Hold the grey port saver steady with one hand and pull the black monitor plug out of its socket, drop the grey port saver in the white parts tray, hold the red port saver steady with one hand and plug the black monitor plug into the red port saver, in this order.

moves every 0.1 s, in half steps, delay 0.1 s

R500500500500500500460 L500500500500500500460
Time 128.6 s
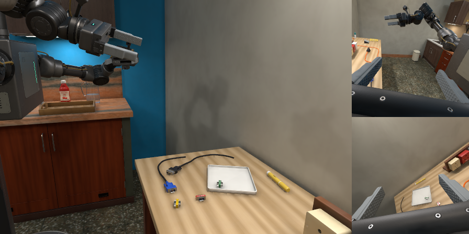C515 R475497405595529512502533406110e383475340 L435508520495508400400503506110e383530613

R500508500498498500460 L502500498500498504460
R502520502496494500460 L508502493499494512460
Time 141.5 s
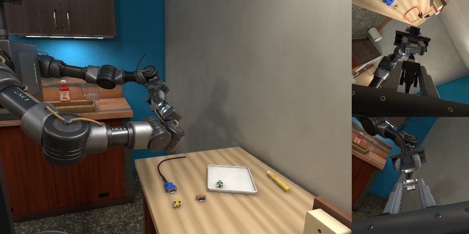C515 R487554480488483598570428496030e432550383 L481548485512517402570428496033e410529560

L493492508
L494496506
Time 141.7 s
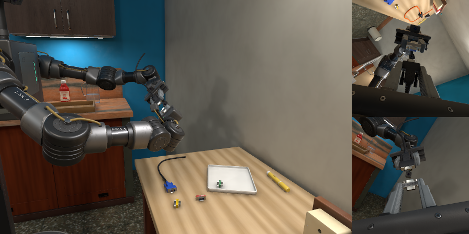C515 R487554481488483598570428496030e432550383 L480547486512517402570428496033e409530562

hold
hold
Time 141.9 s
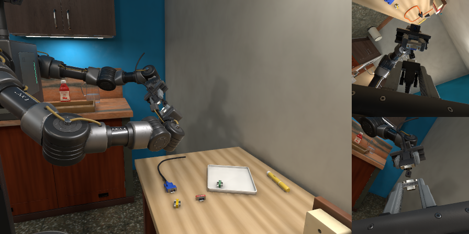C515 R487554481488483598570428496030e432550383 L479546487512517402570428496033e409531563

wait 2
R507506486
R516516469498502502500
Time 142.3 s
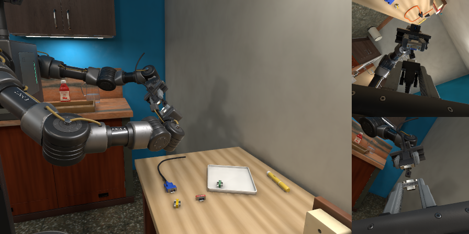C515 R487554480488483598570428496030e432550383 L479546487512517402570428496033e409531563

R533524452499510510500e493494480
R545524449497520522500e482502471
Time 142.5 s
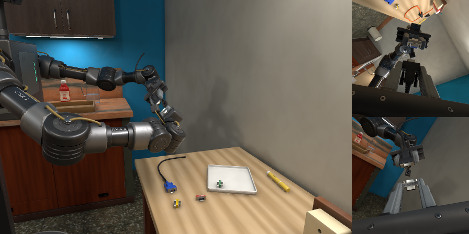C515 R488556478489483598570429496030e432550382 L479546487512517402570428496033e409531563

R549520459498532530500e472512464
R546514473496538536500
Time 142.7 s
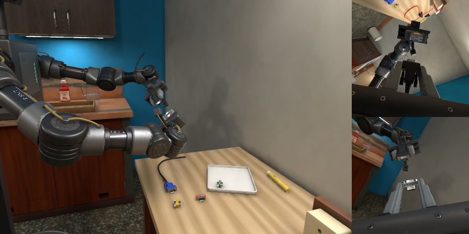C515 R492558473495483598574433492030e431549380 L479546487512517402570428496033e409531563

R543510483496542538500
R543508487497542540500
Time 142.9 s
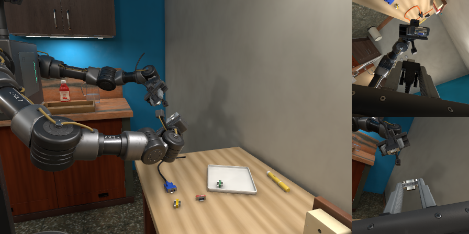C515 R497560470509484598580442484030e427551377 L479546487512517402570428496033e409531563

R543510487497542540500
R541510487497542540500
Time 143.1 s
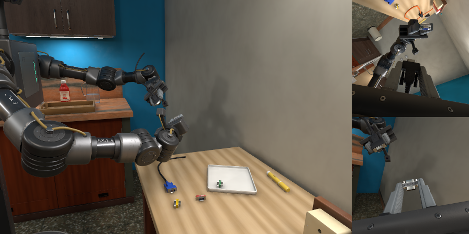C515 R501561469524487596584452473030e424553374 L479546487512517402570428496033e409531563

R541512485496542538500 L500498500
R539514485496542538500e483514491
